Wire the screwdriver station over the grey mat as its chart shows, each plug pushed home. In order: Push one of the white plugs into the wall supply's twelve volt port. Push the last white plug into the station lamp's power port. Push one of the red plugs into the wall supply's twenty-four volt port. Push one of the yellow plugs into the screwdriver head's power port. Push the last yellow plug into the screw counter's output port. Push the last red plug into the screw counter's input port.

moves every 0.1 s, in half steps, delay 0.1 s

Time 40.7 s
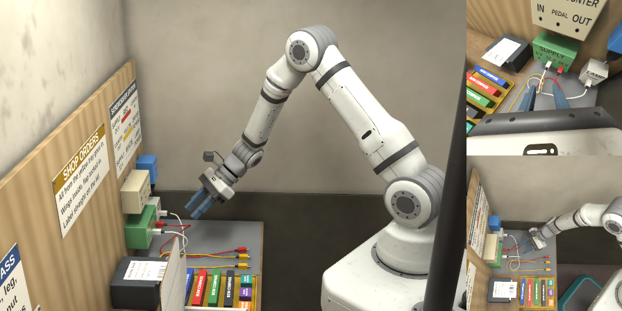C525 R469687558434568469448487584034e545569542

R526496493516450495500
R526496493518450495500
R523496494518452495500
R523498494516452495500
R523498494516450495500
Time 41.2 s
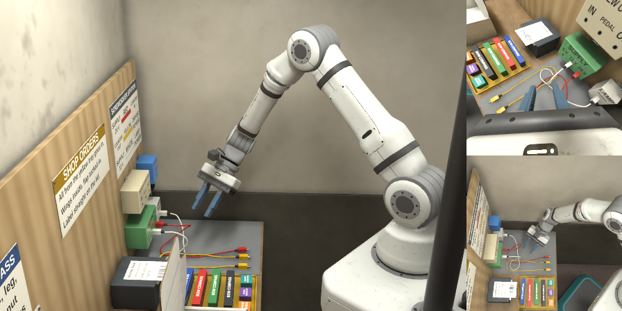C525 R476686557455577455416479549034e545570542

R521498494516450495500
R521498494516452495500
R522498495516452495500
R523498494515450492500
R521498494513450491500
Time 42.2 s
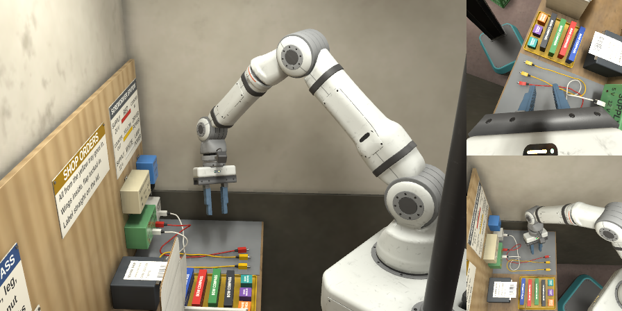C525 R488686554510591460411490455034e538572536

R523500494503450484500
R523502494502450483500
R526504493500452482500
R527506491498452481500
R525508490494454479500
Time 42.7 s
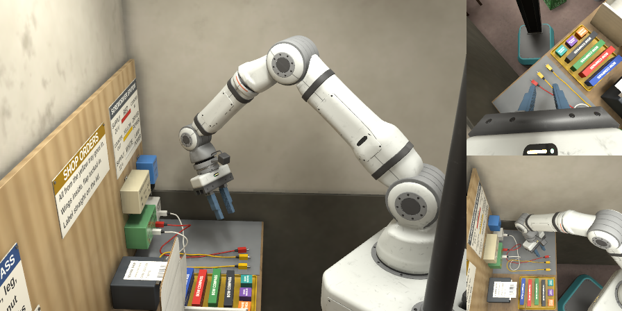C525 R494687552540588473440503420034e531575531

R524514487492454476500
R518522486491456473500
R511528487491458473500
R503536488488460474500
R496540489489464477500
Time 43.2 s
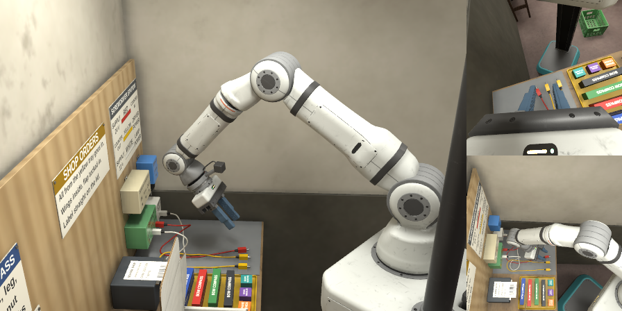C525 R499692549567574489479505402034e520587527

R495536493491474482500
R498526495494484490500
R503514499
R503506499501498498500
hold
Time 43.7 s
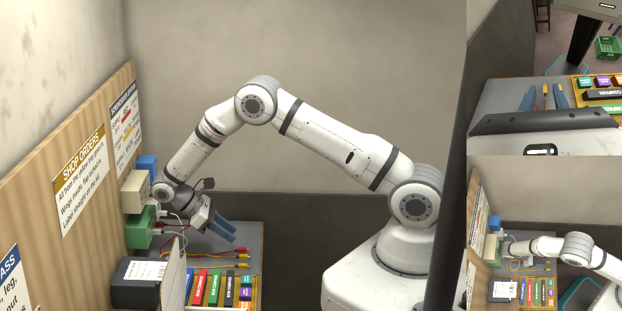C525 R498699548576565498497500400034e514595525

R498500499500500500500
hold
hold
hold
R515512501500502500487
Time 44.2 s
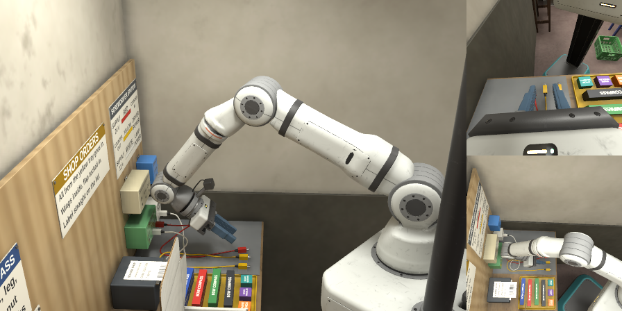C525 R498700548576565498497500400034e514595525

R529526501
R529540501498502499500
R519548498
R512550499501502498500
R509544500
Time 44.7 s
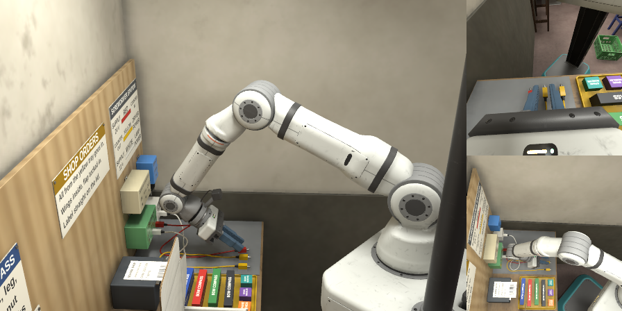C525 R504710548577564496495500400021e513600527

R506532501
R503522499
hold
R500504500
hold
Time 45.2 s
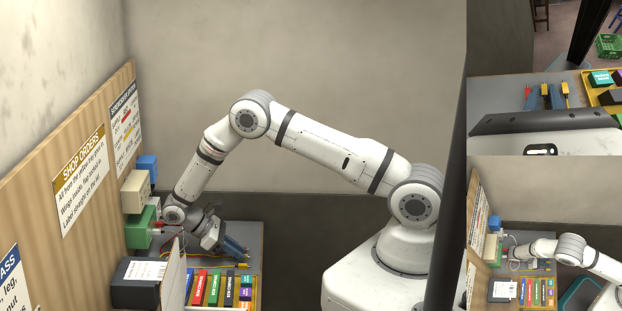C525 R505716548577564496495500400021e511604528

hold
R500498500500500500479
hold
hold
hold
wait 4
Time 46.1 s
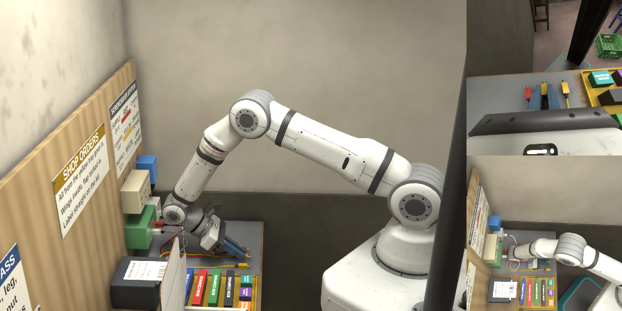C525 R505716548577564496495500400011e511604528

hold
hold
R495474506498494504500
R487450514496486509500
R479442521494472517500
R471448528492460521500
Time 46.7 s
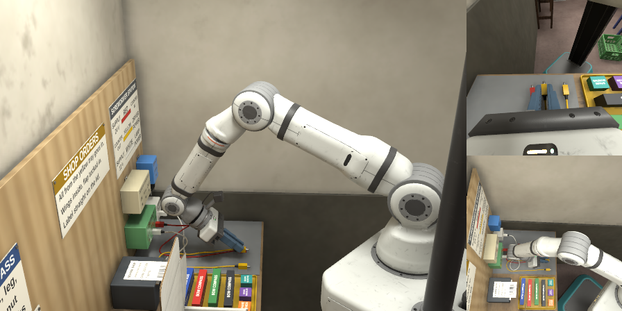C525 R502707551572569503506497400011e515595526

R468454529492454521500
R472462526490452520500
R475470523491452518500
R476474522493450514500
R477478520492450512500
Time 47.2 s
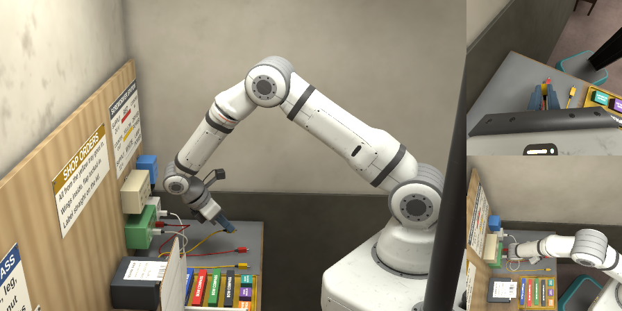C525 R494698558553581525550494414011e521581521

R480480519493450510500
R480480519494448508500
R480480517494448508500
R480482517495448506500
R480484517496448507500
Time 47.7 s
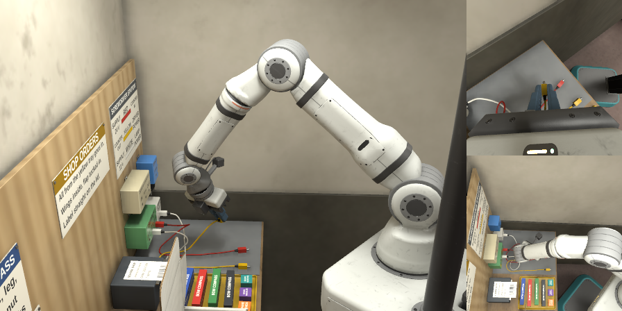C525 R489692563530586540585495448011e528572518

R481484515496448507500
R482484514497448505500
R481484515497448505500
R481484515496448507500
R481484515498448508500
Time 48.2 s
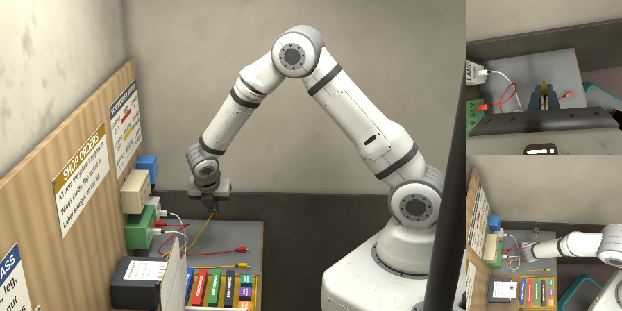C525 R483688567503589546600499495011e536564517

R480482514500450509500
R479482516500450509500
R479484516500448509500
R479484516500448509500
R477482515499448511500
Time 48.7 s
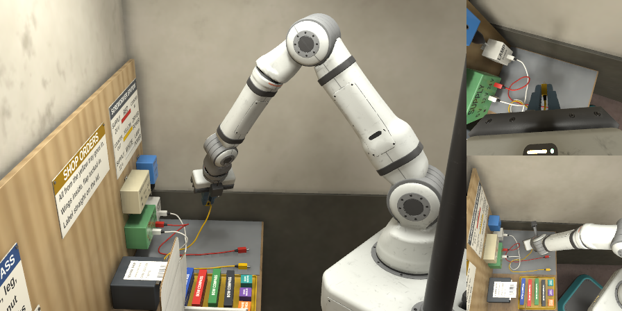C525 R478684571474588541590507542011e544559520

R476480517501450512500
R475480519503450513500
R473482518506450514500
R471480519507450517500
R469476523511452519500
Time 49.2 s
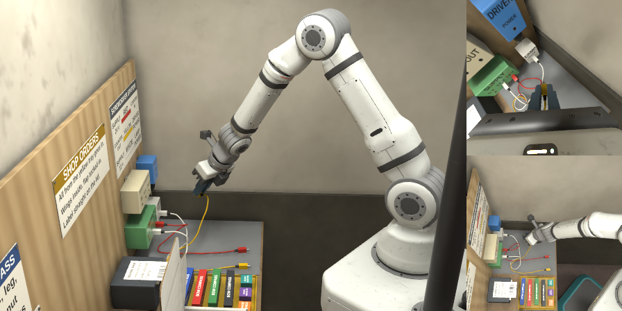C525 R471679576448581525559513580011e549559527

R465474525514454520500
R458474526517454520500
R453472528517454520500
R447474530518458518500
R445476531518464518500
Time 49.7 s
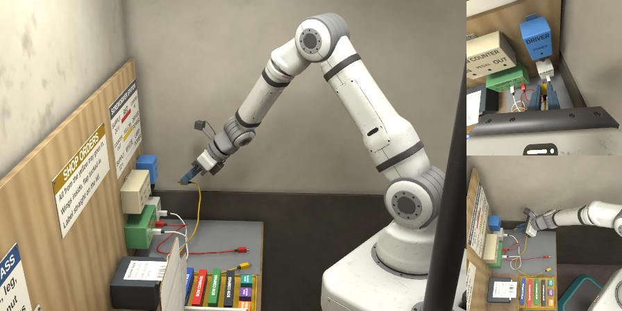C525 R459672583427568510519506598011e548563536

R451486523514476513500
R463494513506488505500
R479498503
R491498500502500501500
hold
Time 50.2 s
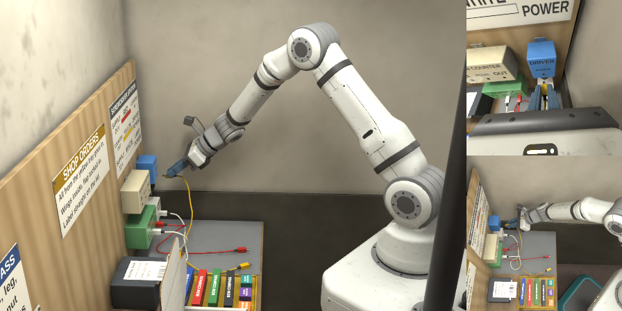C525 R450670586422563505506500600011e545568539

hold
hold
hold
R495498502499500502500
R487498503498500504500
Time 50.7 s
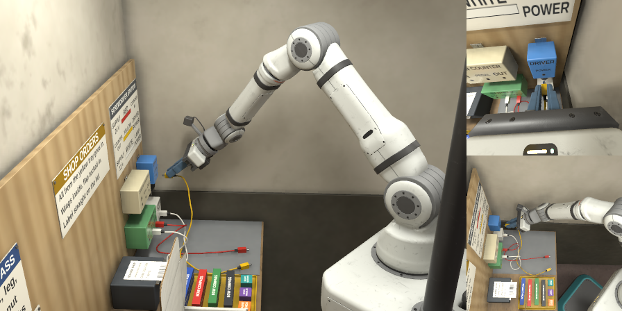C525 R450670586422562505507500600011e545568539

R484500501
R482500500
R484500501
R486500502
R487498503
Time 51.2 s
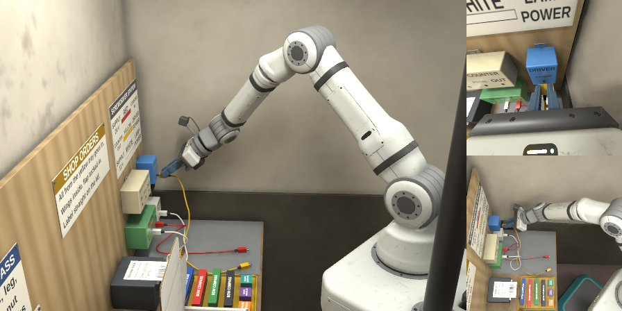C525 R446670587421562505507500600011e543570540

R486498502
R483498503
R479498501
R475498501
R472498502
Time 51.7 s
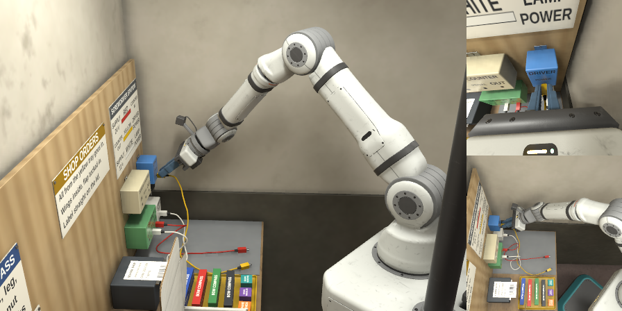C525 R444670587422563505507501600011e542571540

hold
R481500502
R490500502
R500500500
R502500501
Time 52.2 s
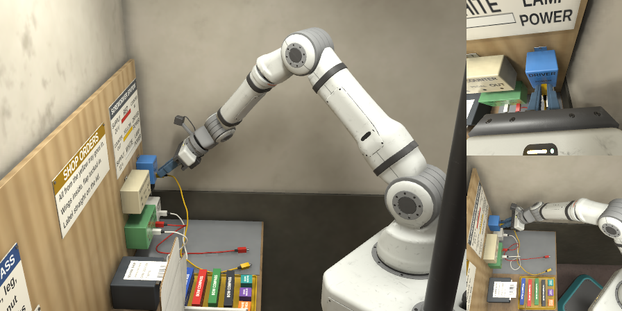C525 R444670587422562505507500600011e542571540

R504498500
hold
hold
hold
hold
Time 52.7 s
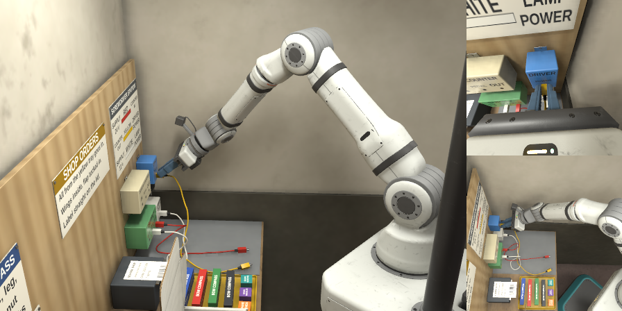C525 R444670587421562505507500600011e542571540

hold
hold
hold
hold
hold
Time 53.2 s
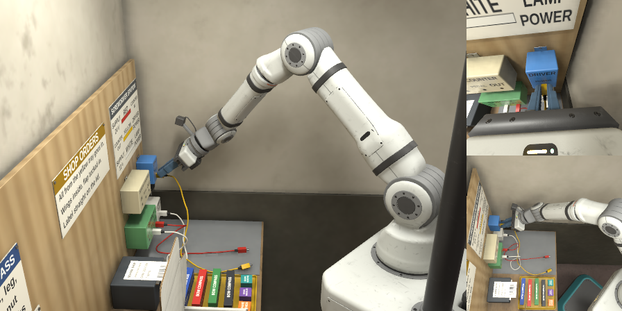C525 R444670587421561505507500600011e542571540

hold
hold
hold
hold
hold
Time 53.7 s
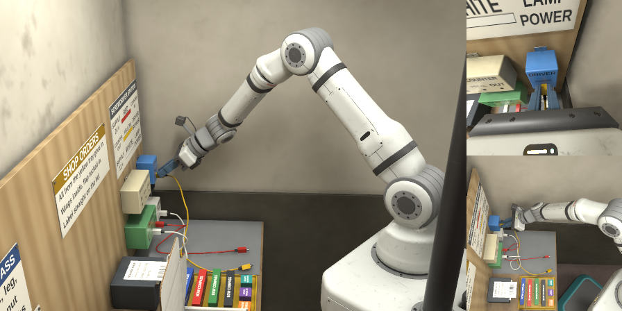C525 R444670587421561505507501600011e542571540

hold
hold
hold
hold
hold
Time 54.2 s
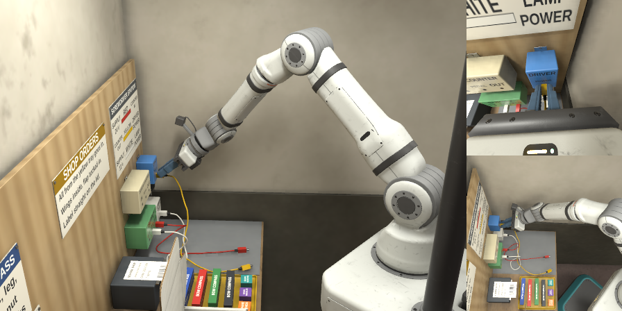C525 R444670587421561505507501600011e542571540

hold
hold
R504498500500500500519
hold
hold
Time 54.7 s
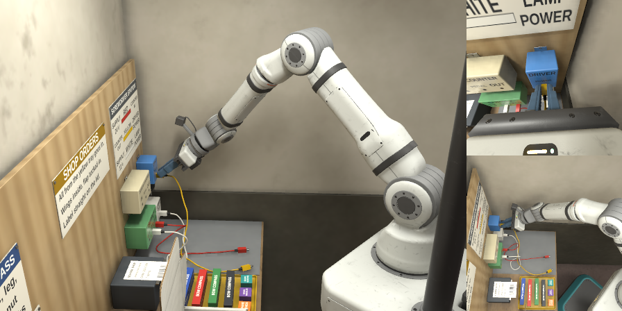C525 R444670587421561505507501600013e542571540

hold
R500500500
hold
hold
hold
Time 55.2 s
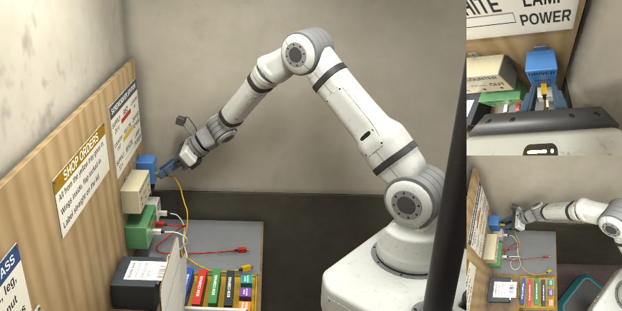C525 R444670587421561505507501600030e542571540

hold
hold
hold
hold
hold
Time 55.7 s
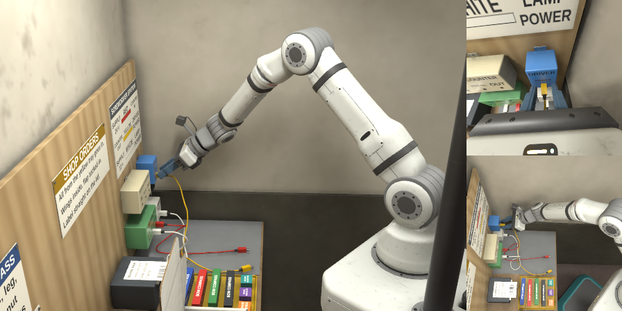C525 R444670587421561505507501600030e542571540

hold
hold
hold
R514486498500500500504
R532476494498502499500
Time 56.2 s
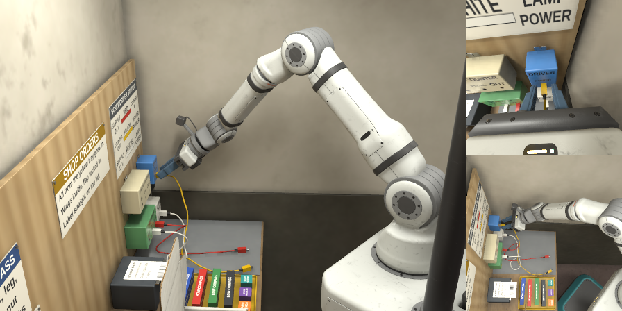C525 R445669587421562505507501600030e543570539

R550480475492512494500
R561498457483526489500
R558512446478536487500
R551522447476542486500
R543524452477544484500
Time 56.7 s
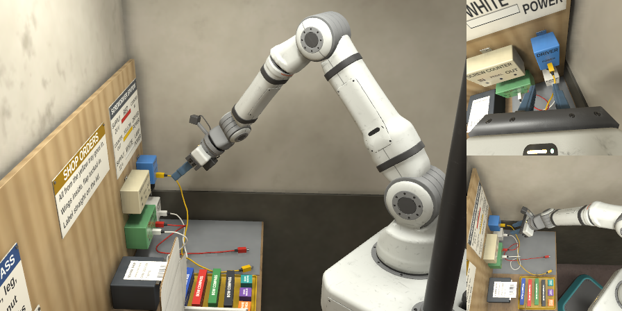C525 R459669576429570514532514594034e550559530

R539524457479546483500
R534520463481546484500
R530518466483546485500
R528518469485548486500
R528516471486548487500
